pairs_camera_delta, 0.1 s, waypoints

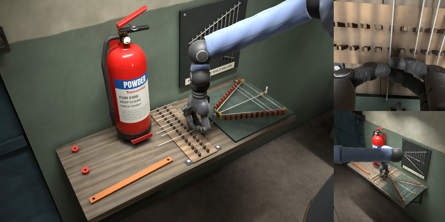R 130 76 1322, 2 78 63, -52 -53 67, 0, tips 0 -9 158, 15 8 160, -15 8 160. Base. Camera 925, -2 -77 -63

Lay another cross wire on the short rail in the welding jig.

position x=+10 y=-22 z=-13 rotation rx=-0.1 ry=-0.1 rz=-0.4 thumb thumb_x=+0 thumb_y=+4 thumb_z=-3 index index_x=+0 index_y=-4 index_z=-2 middle middle_x=+0 middle_y=-3 middle_z=-2 | base forward=+0 left=+0 turn_left=+0.1
